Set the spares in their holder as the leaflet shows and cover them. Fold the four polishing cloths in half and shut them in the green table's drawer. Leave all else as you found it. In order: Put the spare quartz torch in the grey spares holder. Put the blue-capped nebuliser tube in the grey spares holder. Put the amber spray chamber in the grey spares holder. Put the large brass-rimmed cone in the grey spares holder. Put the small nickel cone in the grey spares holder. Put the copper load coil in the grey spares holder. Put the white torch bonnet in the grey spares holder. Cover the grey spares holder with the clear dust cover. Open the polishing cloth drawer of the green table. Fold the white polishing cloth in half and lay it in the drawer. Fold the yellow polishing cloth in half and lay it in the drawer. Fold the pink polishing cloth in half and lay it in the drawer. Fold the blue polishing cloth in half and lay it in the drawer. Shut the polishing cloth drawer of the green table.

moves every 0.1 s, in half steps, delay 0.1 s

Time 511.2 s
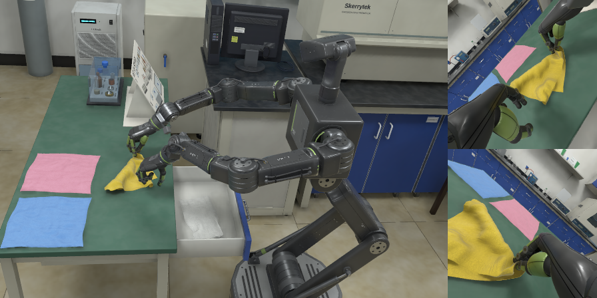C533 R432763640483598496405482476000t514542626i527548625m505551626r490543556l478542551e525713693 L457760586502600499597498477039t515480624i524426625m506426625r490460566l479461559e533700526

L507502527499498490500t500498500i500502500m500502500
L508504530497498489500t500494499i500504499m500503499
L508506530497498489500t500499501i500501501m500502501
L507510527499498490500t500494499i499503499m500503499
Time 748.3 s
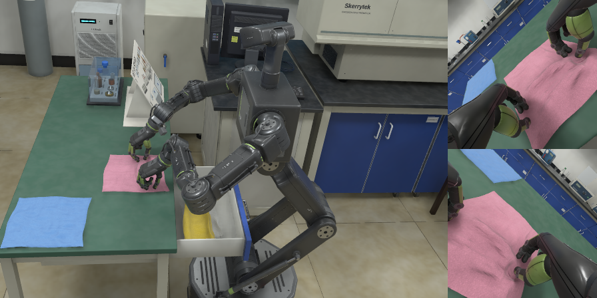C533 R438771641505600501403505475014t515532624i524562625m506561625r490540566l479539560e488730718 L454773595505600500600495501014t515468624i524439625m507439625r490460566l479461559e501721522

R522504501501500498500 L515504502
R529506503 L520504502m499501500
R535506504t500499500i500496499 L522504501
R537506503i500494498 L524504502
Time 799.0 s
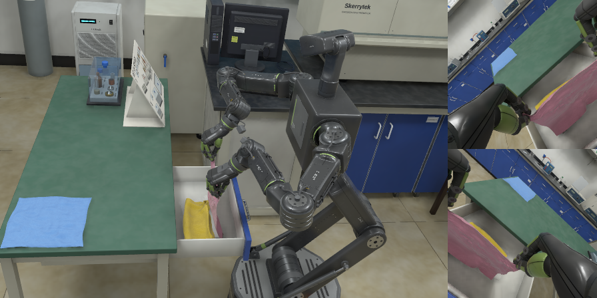C533 R509747617503600501403503477000t515543625i525546624m507550627r490543556l478542551e522702699 L515750562503600500600497500000t516463624i525453625m507455625r490457556l478458551e569702491

R477516500498500503500 L478516499e495508501
R478516499 L478516499e494504503
R478516499500500504500 L478514499500500504500e495504504
R479518500 L479518500
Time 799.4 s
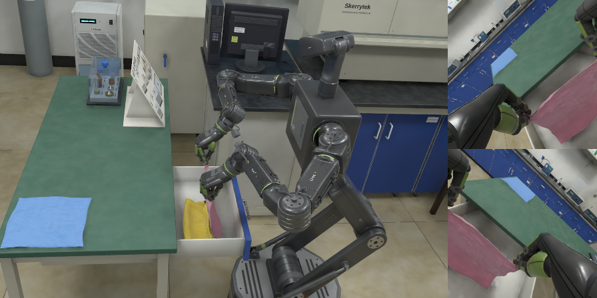C533 R503751616501600500403501477000t515543625i525546624m507550627r490543556l478542551e523705699 L510754562502600500600498500000t516463624i525453625m507455625r490457556l478458551e568704492

R481516501499500502500 L482516499500500504500
R486514501499500502500 L484514500
R490510501 L488510500
R494506499499500502500 L493506500
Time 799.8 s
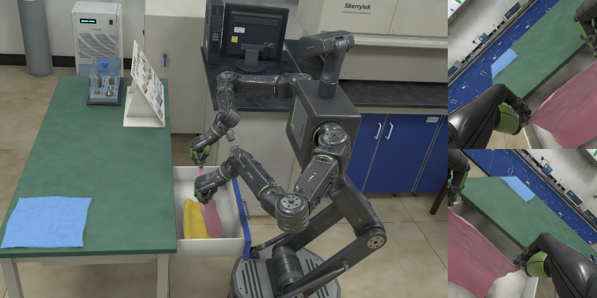C533 R499755616500600500403499477000t515543625i525546624m507549627r490543556l478542551e523707699 L505758561499600500600501500000t516463624i525453625m507455625r490457556l478458551e567706493

hold
R500500500499500502500
R502498501 L502498501
hold
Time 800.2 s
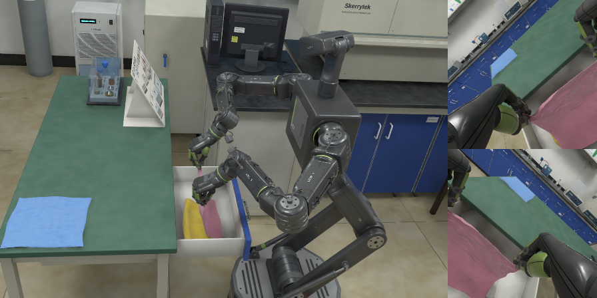C533 R497756616499600499403498477000t515543625i525546624m507549627r490543556l478542551e523708699 L504759561499600500600501500000t516463624i525453625m507455625r490457556l478458551e566706493

hold
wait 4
R499500502 L497500501499500502500
R495504501 L496504500
R492510502 L491508499501500503500
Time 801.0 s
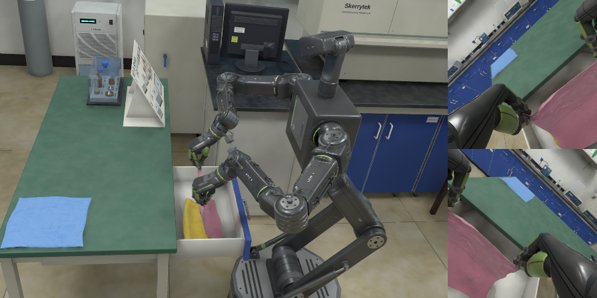C533 R497757616498600499403498477000t515543625i525546624m507549627r490543556l478542551e523708699 L504759561498600500600502500000t516463624i525453625m507455625r490457556l478458551e566707493

R489512503501500503500 L487512499
R485516503 L486516501499500502500
R485518503 L486518501
R487520502499500502500 L484520500499500502500
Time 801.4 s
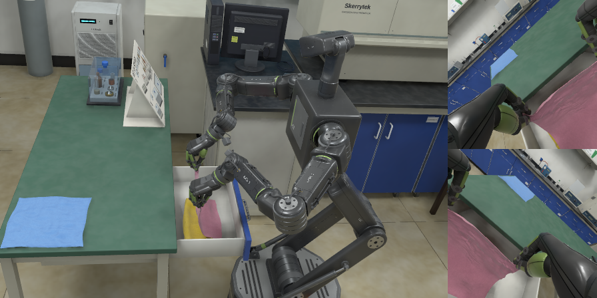C533 R494760616497600500403497477000t515543625i525546624m507549627r490543556l478542551e524709699 L501762561497600500600503500000t516463624i525453625m507455625r490457556l478458551e565708494

R488522500 L487520499
R488522500 L488520500
R488522500 L489522498
R491524499 L489524498
